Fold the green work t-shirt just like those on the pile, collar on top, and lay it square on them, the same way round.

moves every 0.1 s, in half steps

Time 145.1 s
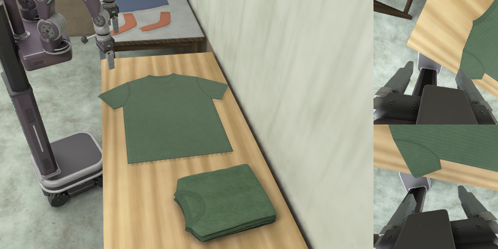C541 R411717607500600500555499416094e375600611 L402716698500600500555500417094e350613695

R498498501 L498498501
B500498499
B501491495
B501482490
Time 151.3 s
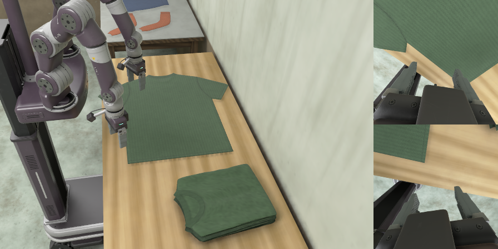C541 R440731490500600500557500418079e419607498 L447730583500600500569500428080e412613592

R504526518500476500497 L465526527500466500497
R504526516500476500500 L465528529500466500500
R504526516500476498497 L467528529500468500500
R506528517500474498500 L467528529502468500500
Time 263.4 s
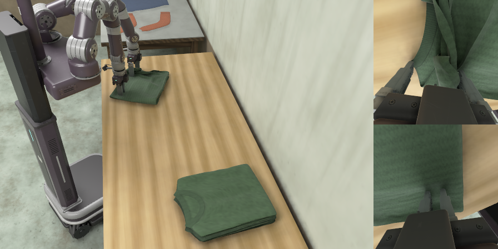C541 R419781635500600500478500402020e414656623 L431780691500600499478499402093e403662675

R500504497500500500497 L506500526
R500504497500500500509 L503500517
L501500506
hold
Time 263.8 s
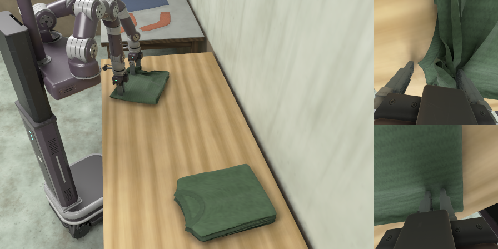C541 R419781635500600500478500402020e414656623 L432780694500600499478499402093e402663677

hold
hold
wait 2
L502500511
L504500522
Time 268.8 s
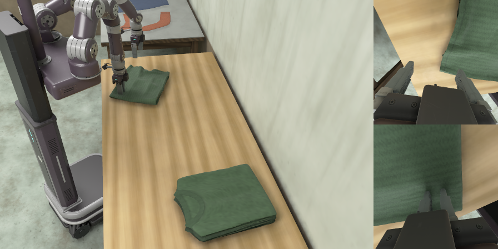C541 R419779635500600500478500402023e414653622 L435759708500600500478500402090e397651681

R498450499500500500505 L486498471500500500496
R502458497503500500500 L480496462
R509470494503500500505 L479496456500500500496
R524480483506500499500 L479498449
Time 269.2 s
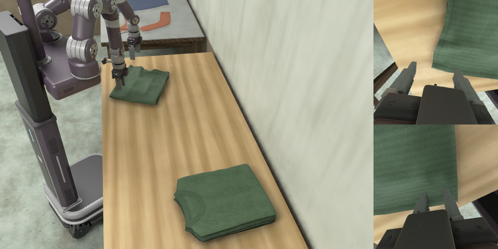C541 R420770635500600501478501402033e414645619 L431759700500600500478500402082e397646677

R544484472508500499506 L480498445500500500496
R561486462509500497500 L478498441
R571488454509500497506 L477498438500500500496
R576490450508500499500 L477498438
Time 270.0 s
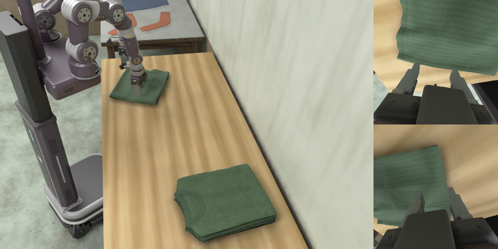C541 R449766619503599515479515403053e427645592 L422759673500600501478501402068e400637663

R550506481501500498503 L479504429506500499500e514494449
R547508484 L481508426507500497500e514500441
R546510490 L480514420507500497495
R533508494 L482518417507500497500
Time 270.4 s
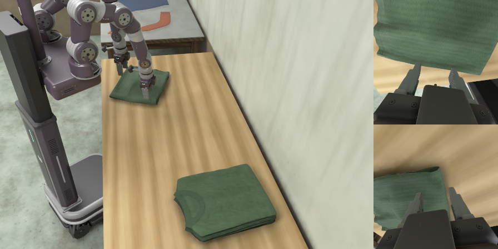C541 R460768616503599515479516404056e434648591 L419761657501600506478506403063e402637650

R522506496 L478522416506500499500
R511502498 L477524418506498499500
L480526420507498497496
L485524431506500499500
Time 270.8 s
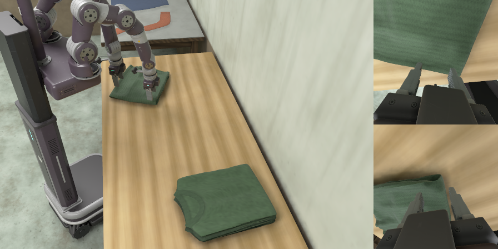C541 R464769615503599515479515403056e437649591 L416767638503599512479513403059e396643632

L487518442504500501500
L492514455503500500500
L493510468501500498500
L494504484
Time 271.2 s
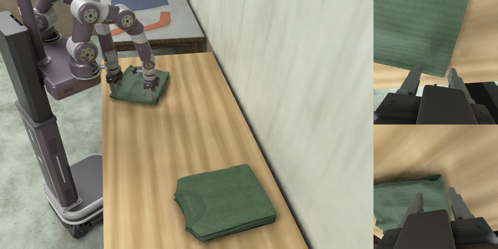C541 R464769615503599515479515403056e437649591 L414770628503599515478515404059e394647623

hold
L497500500500500500500
hold
hold
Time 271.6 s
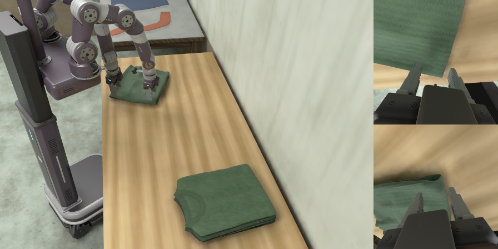C541 R464769615503599515479515403056e436649591 L414770627503599515478516404059e394647622

hold
L497498500
R496498502 L496498502
L496496502
hold
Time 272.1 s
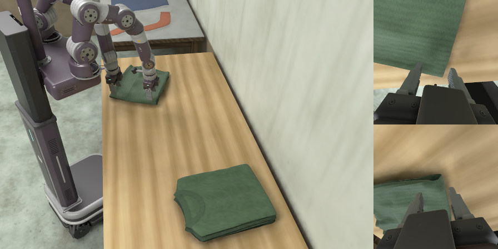C541 R463769616503599515479515403056e436649591 L414770627503599515478516404059e394647622

hold
hold
R497508500 L496508499
R496518502 L496518499
R494526501 L497524500
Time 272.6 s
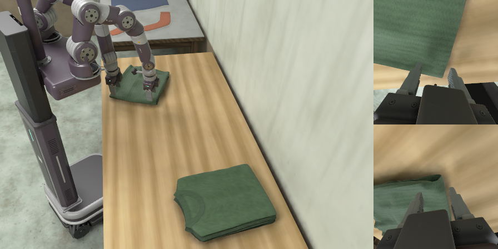C541 R463771616503599515479515404056e437651591 L414772627503599515478516404059e394649622

R496530502 L496526502
R495532504 L496528502
R495530504 L497528500
R496526502e509522508 L497524500
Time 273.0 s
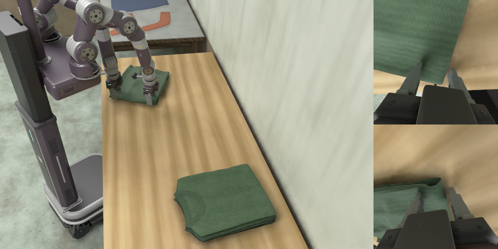C541 R463778617503599515479515403056e438658593 L413779628503599515478516404059e394655622

R496520499500500500495 L497518500500500500493
R497510498 L497508498
R497500498501502498495 L496500495498500499489
R495498494 L496498495
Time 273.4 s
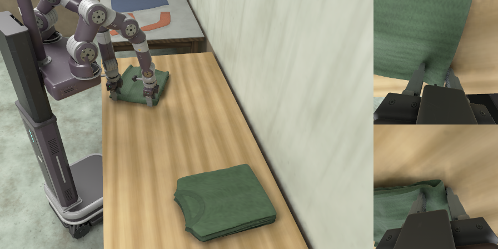C541 R463781616503599515478516404046e438660593 L413781627503599515478515404046e394657622

R496498492500500500493 L496498495500500500492
R497498493 L495498494
R497498493500500500493 L496498492500500500495
R497498493 L497498493
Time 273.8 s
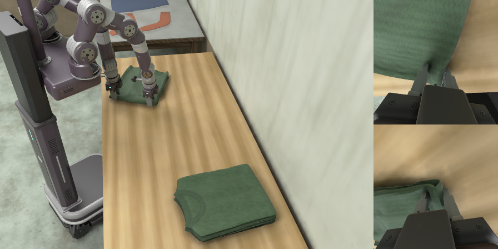C541 R462781615503599516478516404033e438660592 L413781626503599515478515404034e394657621

R495496494e506496502 L496498495
hold
R498500499
R498500499 L498500499
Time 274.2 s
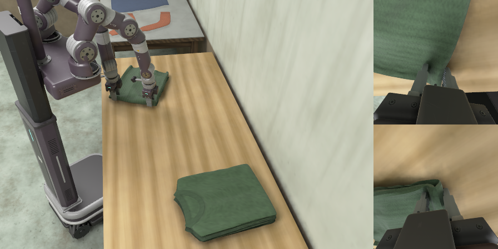C541 R462781614503599516478516404033e439659592 L413781625503599515478515404034e394657621

L498498499
hold
hold
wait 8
R497498498498500499494 L497500498500500500493
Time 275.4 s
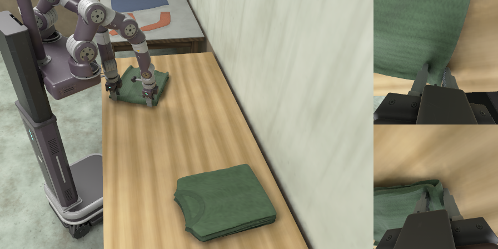C541 R462781614503599516478516404033e439659592 L413781625503599515478515404034e394657620

R496498495498500499490 L496500495500500500490
R496498492500500500500 L496498492
R496498492500500500490 L496498492500500500490
R497498493500500500490 L496498492500500500490
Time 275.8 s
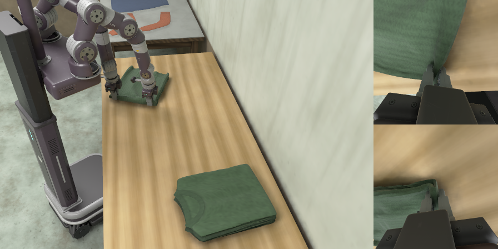C541 R462781613504599515478516404015e438659591 L413781624503599515478516404015e394657619

R497498493500500500492 L496498495500500500493
R497498493500500500492 L496498495498500499493
R495500494500500500495 L496502495498500499495
R495500497500500500495 L498502496500500500495
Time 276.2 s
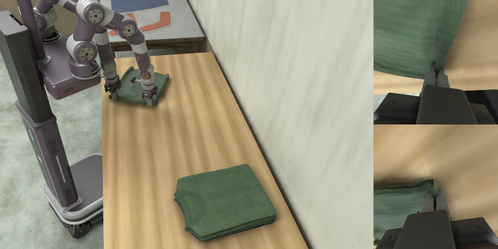C541 R461781612504599516478516404009e438659590 L412780623503599515478515404008e394656619

hold
R498500499
L497502500
hold
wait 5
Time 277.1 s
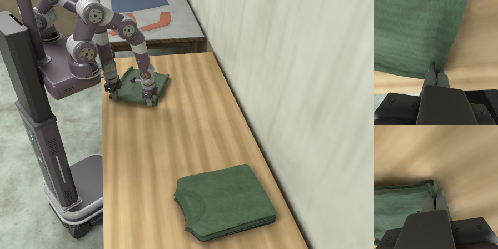C541 R461781611503599516478516404009e438659590 L412780622503599515478516404008e394656618

R498492503 L498496503
R498482506 L497486508
R499472512 L498474513
R500462517 L500464517
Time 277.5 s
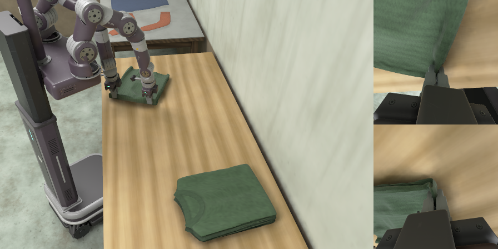C541 R462777613504599516478516404008e438656591 L412777624503599515478515404008e393653620

R500452522 L501454520
R498444523 L498446523
R497440522 L497440525
R496436524499502502500e498470506 L497436525501502498500e481444521
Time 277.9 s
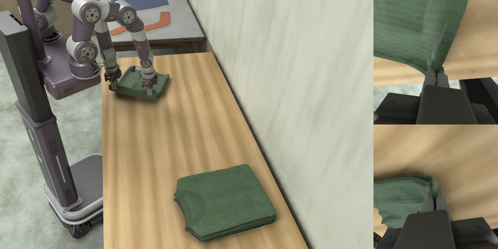C541 R462766618504599516478516404008e437645594 L413766629503599515478515404008e392642624

R495434521 L497434522
R495432518 L495434521502502501500
R494432515500502500500 L496434519
R495434514500504500500 L496434519502502501500
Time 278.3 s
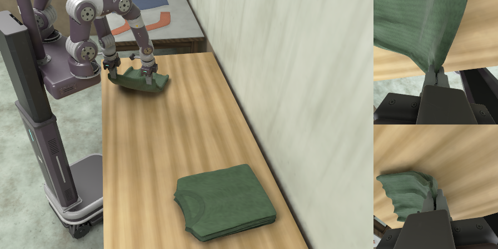C541 R461753621504599515477515404008e433632593 L412753633504599515477515404008e387629628

R492432511500504500500 L495434518500504500500
R489430509500506500500 L492432519500506500500
R487432508500508500500 L491430520502508501500
R485430507500508500500 L492430519502508501500
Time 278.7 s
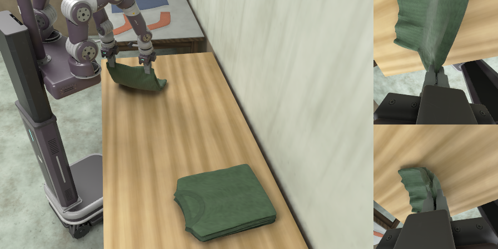C541 R459736624505599515472516405008e427621591 L411736638505599514472515405008e380615632

R486430502499508502500 L492430519502508501500e449454513
R486432500499510502500 L491430516502510501500
R484432499500510500500 L491432513502510501500
R483432496500510500500 L492434511500510500500
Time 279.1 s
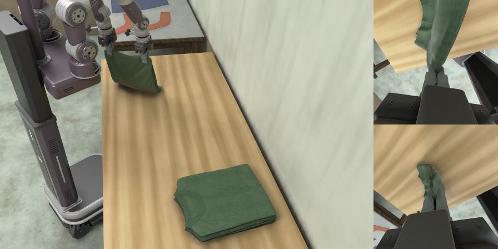C541 R456720624506599514466516407008e419611585 L409720642506599514466515407008e368605634

R484434491499512502500 L493434510500512500500
R485434490499512502500 L494434508502512501500
R483434486500512500500 L494436505502512501500
R481436482500514500500 L491436503502514501500
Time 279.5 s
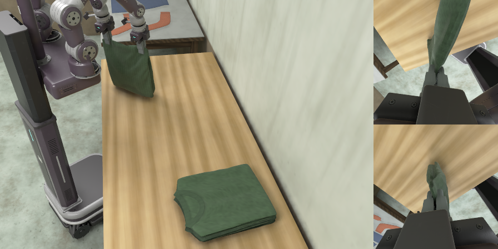C541 R453706622507599514458516411008e410604577 L408706644507599514458515411008e356599635

R479438481499516502500 L491436503500514500500
R476438478499516502500 L492438501499514502500
R476436476499516502500 L491438499499516502500
R475438473499518502500 L491440499499518502500
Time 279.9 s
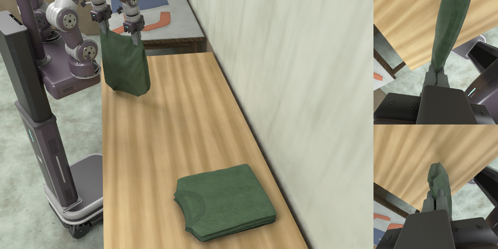C541 R448692616509599513447516417008e401599568 L405692644508599512447515416007e345595635

R475442473499518502500 L492444497500518503500
R475446473498516503500 L492446494502516501500
R478456475498514503500 L495454494500514500500
R480464479499514502500 L496464495499512502500
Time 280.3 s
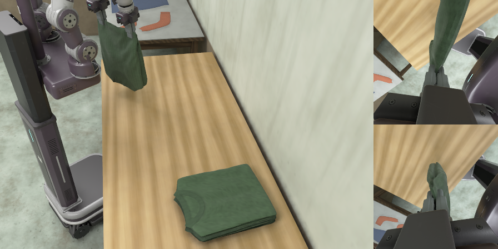C541 R443680610509599511437515424008e393594560 L404680643510599511437515424007e337594635

R484472484499510502500 L497476498499510502500
R491480489499506502500 L497484498500508500500
R496490495 L498492499
hold
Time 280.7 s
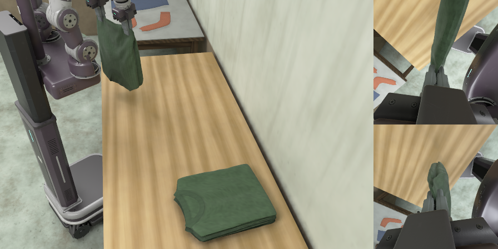C541 R440676607509599510433514427008e390594557 L403676642510599510433514427007e334593635

R500498500500502500500
hold
L500498500
hold
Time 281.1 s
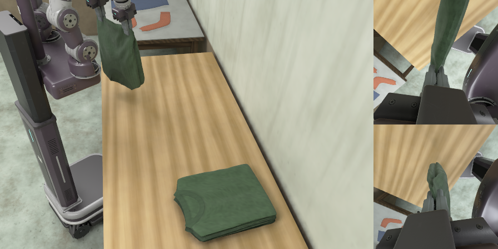C541 R440676607509599510433514427008e390594556 L403676642510599510433514427007e335593635

hold
R500500503
R502500501
hold
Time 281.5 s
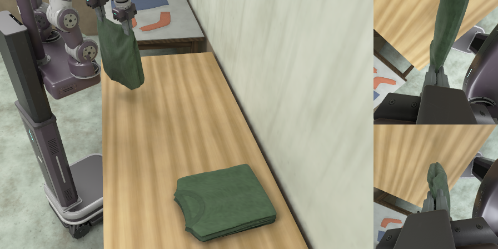C541 R440676608509599510433514427008e390594557 L403676642510599510433514427007e335593635

hold
hold
hold
hold
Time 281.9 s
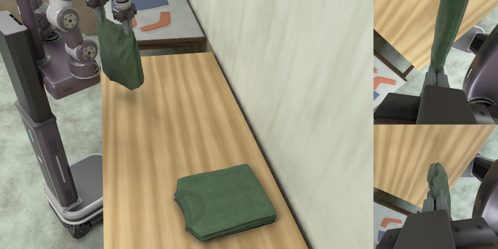C541 R440676608509599510433514427008e390594557 L403676642510599510433514427007e335593635

hold
hold
hold
hold
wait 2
